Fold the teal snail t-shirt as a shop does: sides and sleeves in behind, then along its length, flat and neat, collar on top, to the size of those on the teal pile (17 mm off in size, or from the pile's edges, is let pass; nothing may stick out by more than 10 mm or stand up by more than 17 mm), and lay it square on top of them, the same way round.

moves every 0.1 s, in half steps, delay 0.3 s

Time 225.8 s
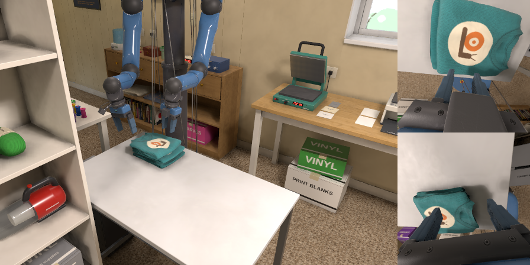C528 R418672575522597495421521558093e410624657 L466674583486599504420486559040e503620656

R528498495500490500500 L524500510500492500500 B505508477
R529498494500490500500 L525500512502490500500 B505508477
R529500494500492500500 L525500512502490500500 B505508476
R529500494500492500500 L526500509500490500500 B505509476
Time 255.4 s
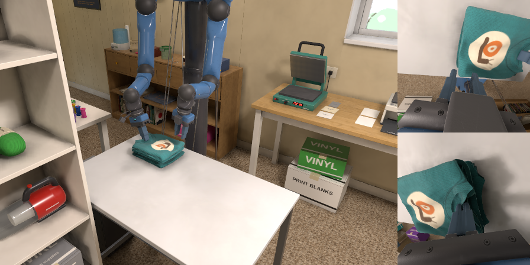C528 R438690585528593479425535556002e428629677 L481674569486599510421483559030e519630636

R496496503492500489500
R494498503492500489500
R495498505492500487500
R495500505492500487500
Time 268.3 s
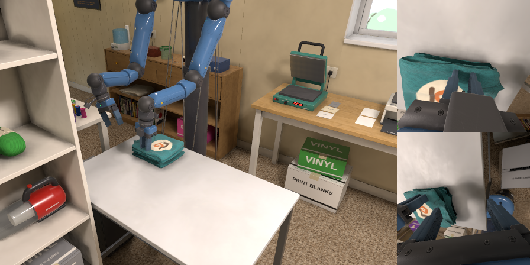C528 R399672591534593483425537555093e414626672 L439690563492600502420492559024e497621622

hold
L500504500
hold
hold
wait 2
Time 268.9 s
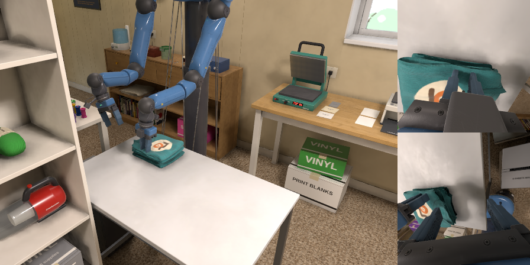C528 R399672591534593483425537555093e414626672 L439691563491600502420492559024e497621622

hold
L498502502500500498506
L495502505499500496514
L493502507
L493502507498500498517
L493502505497500496500
L493502505497500496510
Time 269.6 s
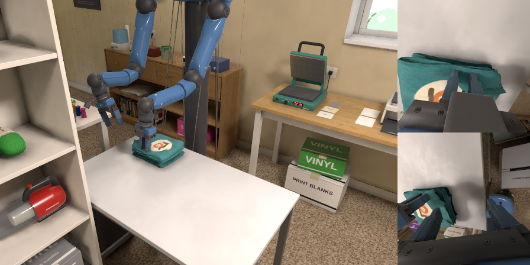C528 R399672591534593483425537555093e414626672 L439691564493600501420493559030e496621622

L493502507
L493502507500500498509
L491502508
L493502507500500498510
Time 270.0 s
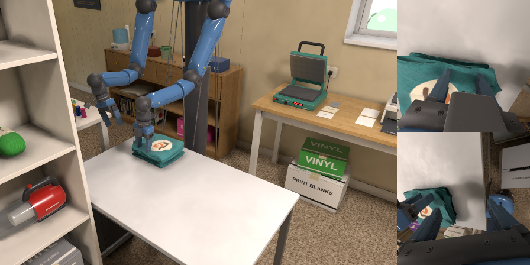C528 R398672591534593483425537555093e414626672 L437691565495600499420496559056e495621623

L491500508
L493500505500500500508
L493502505
L493502505500500500507
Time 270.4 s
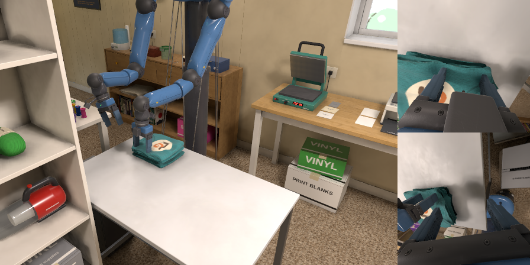C528 R399672591534593483425537555093e414626672 L435691566496600499420497559074e494620623

L493500507
L495500507500500500504
L495502505
L494502503
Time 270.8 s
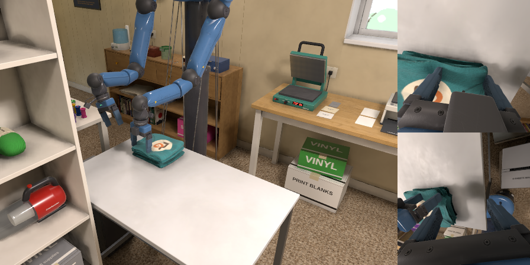C528 R399672591534593483425537555093e414626672 L434691568496600499420498559089e493620623

hold
hold
hold
L500486502500500500500
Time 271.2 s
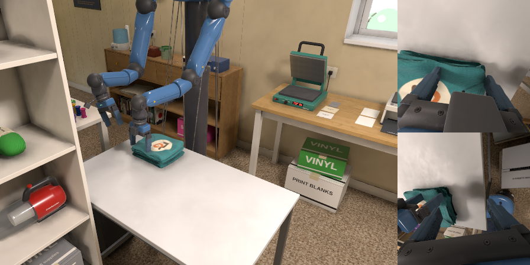C528 R399672591534593483425537555093e414626672 L433691568496600498420498559093e492620624

L499472504500500498500
L501464508
L506460511498500498500
L513462516
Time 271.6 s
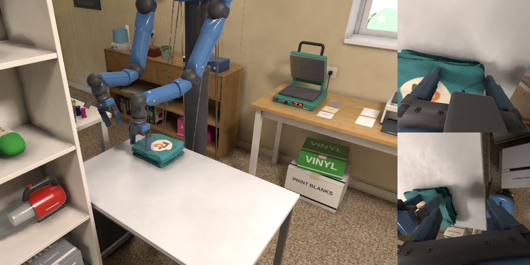C528 R399672591534593483425537555093e414626672 L433689569497600498420499559093e493620624

L520468519
L526470521
L533474526
L540476529498500500500
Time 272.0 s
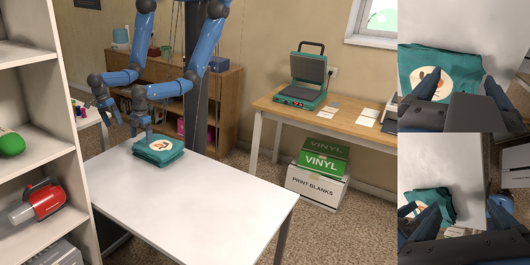C528 R398672591534593483425537555093e414626672 L435681572498600497420500559093e495622627

L545478532
L545482532
L543486533500500500500
L542488531
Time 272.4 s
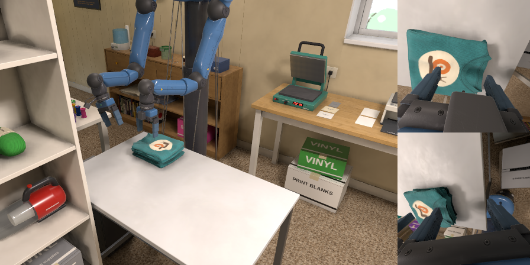C528 R398672591534593483425537555093e414626672 L442675578497600496420500559093e501626633

L540490529
L538492529
L538494529
L538494528
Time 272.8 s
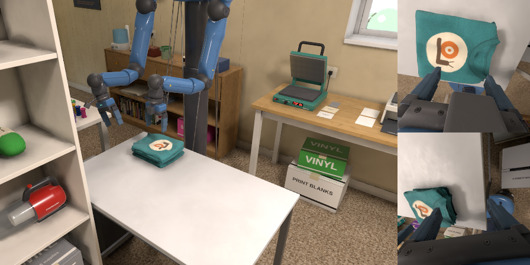C528 R399672591534593483425537555093e414626672 L452672585497600496420500559093e510630640

L533494524
L529496523
L526500520
L516500511
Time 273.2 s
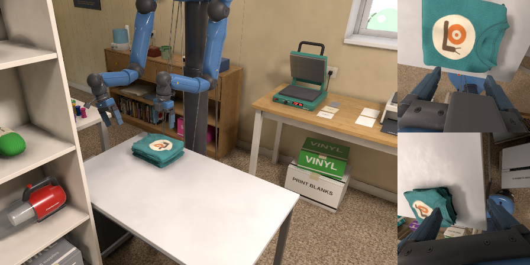C528 R399672591534593483425537555093e414626672 L460670591497600496420500559093e517632646

hold
hold
hold
R506502489498500500460
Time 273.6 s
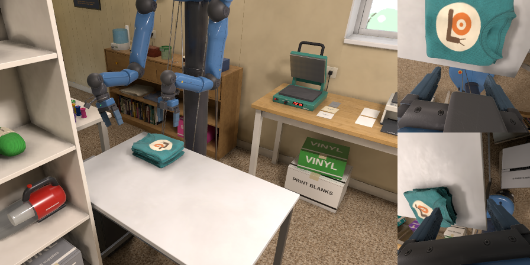C528 R399672591534593483425537555093e414626672 L465670594497600496420500559093e521633651

R512504477498502500460
R513506473498502500460
R515508471
R516510468498500502500
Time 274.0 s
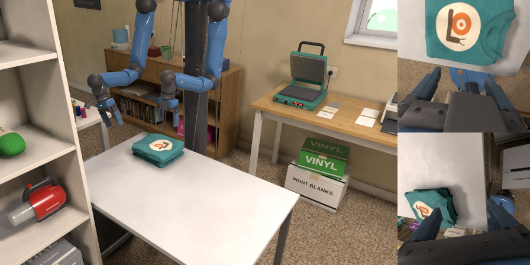C528 R399672589534593483425537555093e414626672 L465670594497600496420500559093e521633651

R518512466496502503460
R520514464496502503460
R520514466496500503460
R520516466498500500460
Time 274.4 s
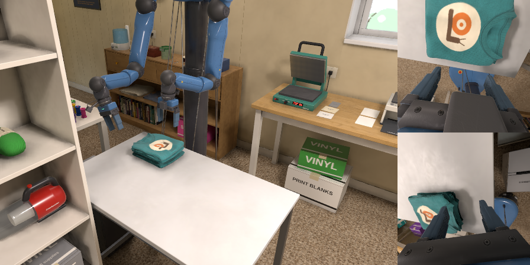C528 R403674582533593481425537555056e414624668 L465670594497600496420500559093e521633650

R522518465498502500460
R522518465498502500467
R522522467498500502500
R520524468
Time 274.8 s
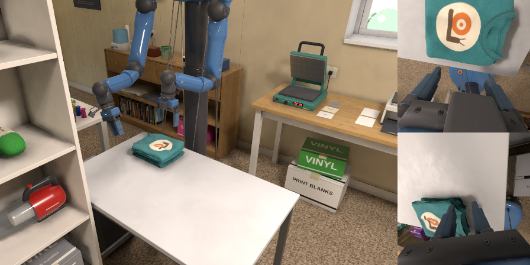C528 R407678575532593480426537555026e415622663 L465670594497600496420500559093e521633650

R521524470498502500500
R519524472
R518526478498500500500
R517526483
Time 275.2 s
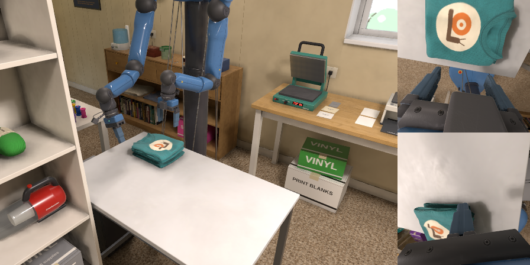C528 R412683567530593479425537555000e416619657 L465670594497600496420500559093e521633650

R516526489
R515524495
R514522497
R508512499
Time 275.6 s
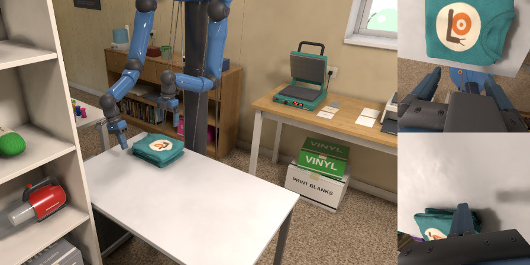C528 R416689562530593478426538555000e417615651 L465670594497600496420500559093e521633650

hold
hold
R501500504
R503500506
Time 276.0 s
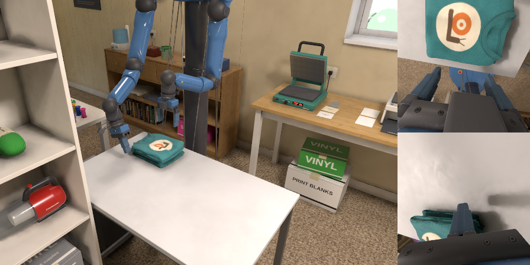C528 R418693562530593478426538555000e417614649 L465670594497600496420500559093e521633650

R503500506
R505498505
R505500507
R506500509
R504500509
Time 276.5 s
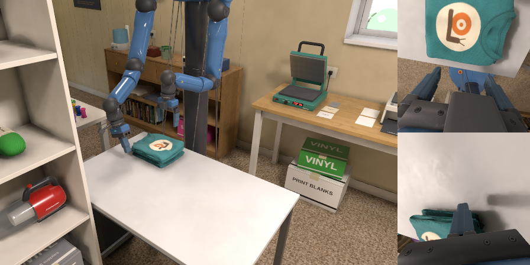C528 R419693563530593477426538555000e418615650 L465670594497600496420500559093e521633650

R503498507
R505496505
R505498507
R503498507
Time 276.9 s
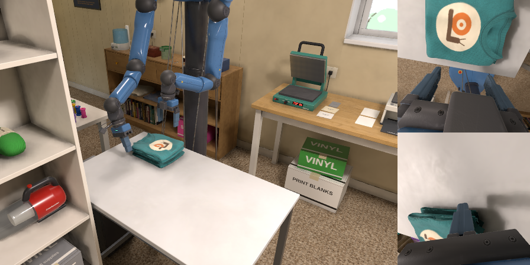C528 R420693564530593478426538555000e419616653 L465670594497600496420500559093e521633650

R503498506
hold
hold
hold
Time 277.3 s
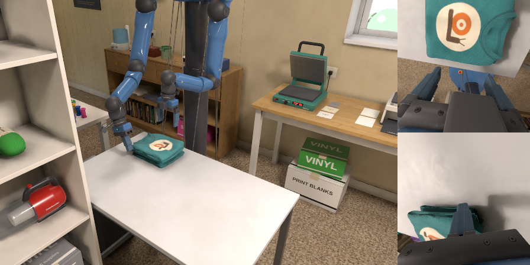C528 R421693566530593478426538555000e419618655 L465670594497600496420500559093e521633650

R497498494
R492496489
R487494486
R487494486
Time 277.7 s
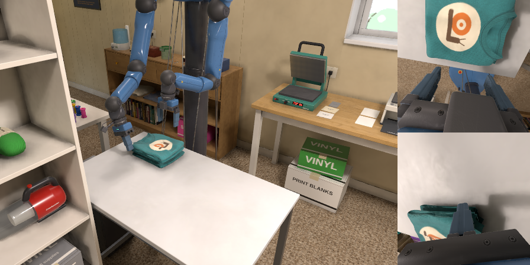C528 R421693566530593478426538555000e419618655 L465670594497600496420500559093e521633650

R488494490
R490492492
R493494495
hold
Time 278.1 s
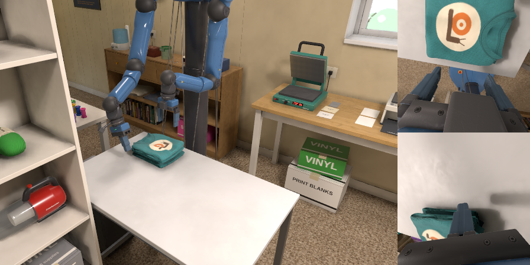C528 R418692563530593478426538555000e418616652 L465670594497600496420500559093e521633650

hold
hold
R498488502502500502500
R495478505
R493472505505500503500
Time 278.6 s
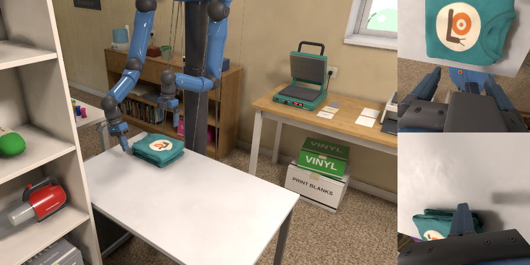C528 R417691562530593478426538555000e417614650 L465670594497600496420500559093e521633650

R491470508507500503520
R491466508505498503500
R489464508505498503540
R490464510507500503500
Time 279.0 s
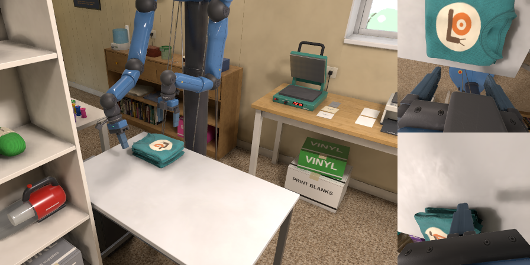C528 R416687563529594480425535556000e417615651 L465670594497600496420500559093e521633650

R492462510507500503540
R492462512507498505533
R495462515507498505538
R497464517507500503500
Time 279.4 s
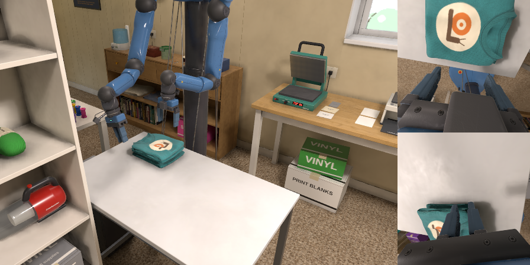C528 R414679565527595484424531557027e417616652 L465670594497600496420500559093e521633650

R497466517505500503523
R499468518505498503500
R501470518507498503500
R501474516505500503500
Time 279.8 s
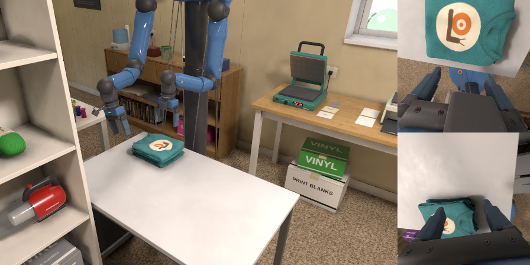C528 R413671568524596489423526558080e417616652 L465670594497600496420500559093e521633650

R501478514503500504500
R500488510
R501496504502500500500
hold
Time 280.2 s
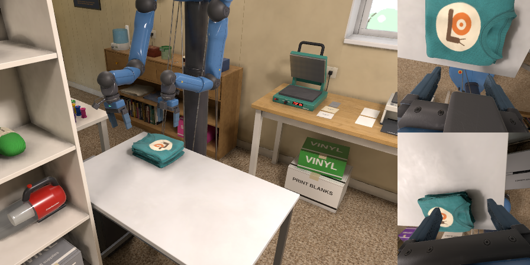C528 R412664571522597492422522558094e418617654 L465670594497600496420500559093e521633650

hold
R502504512500504500460 L510498490498500502500
R504508524498508502460 L521496480496500503500
R508510531498510502460 L527494472496500503500
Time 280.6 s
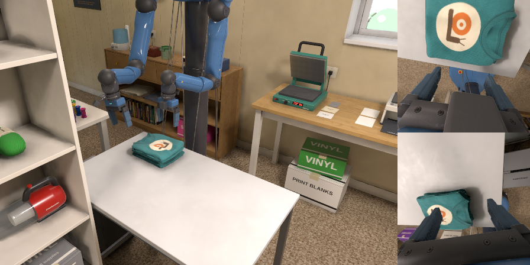C528 R413662573521598493422521558094e418617654 L465670594497600496420500559093e521633650

R511510535498510500500 L531494470496500503500
R511514537498510500460 L534494465494500503500
R511516539498512502460 L535494461494500503500
R513516538498514502460 L539492458494500503500
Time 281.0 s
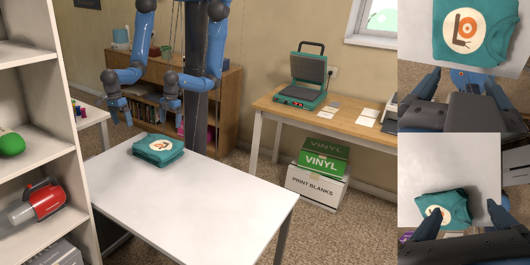C528 R413664577520598491424521562086e420621659 L469669590495600494420500559093e522633651

R515516538498514502460 L541492456493500503500
R520518539498514502460 L542492455493500503500
R522520539498514500469 L542490455493500505500
R523520538498514500500 L542490455493500505500
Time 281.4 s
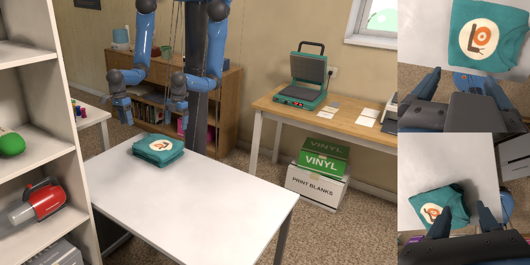C528 R416667585517598488430521569046e422626669 L477668581493599491420500560093e523633651

R527520538500516502500 L541492456494500503500
R529520537500516502500 L539494458494500503500
R531520537500518500500 L539492460494500503500
R536520538498520500500 L536492463494500503500
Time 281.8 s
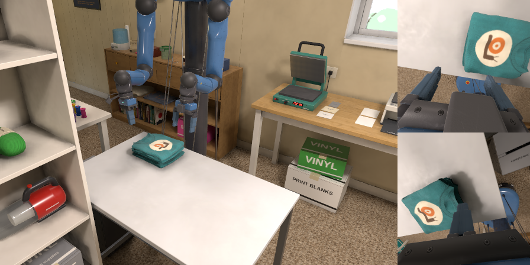C528 R421671594515598485438521576000e426630680 L486666571489598485420499560093e524633649

R536520540498518500500 L530494466494500503500
R536522538500518500500 L527494472
R533522533500516500500 L522494478496500501500
R527524525500514502500 L512498486
